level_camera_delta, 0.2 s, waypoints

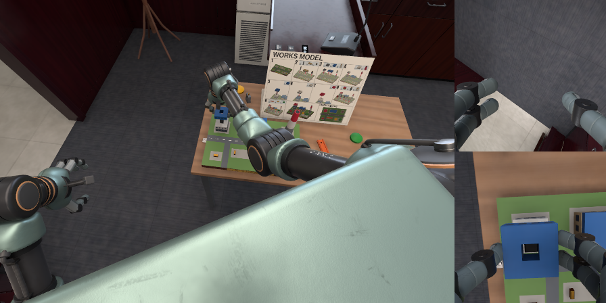R -24 695 551, 2 99 17, 99 0 -13, 49, tips 0 -33 145, 12 33 147, -12 33 146. L -387 525 180, -18 89 42, 19 45 -87, 66, tips 0 42 145, 12 -41 147, -12 -41 147. Base. Camera 830, 0 89 46, 100 0 0

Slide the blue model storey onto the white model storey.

R500515500500500500485t500514497i500490498m500490498 L500500500500500500501t500501500i500499500m500500500 B500500500
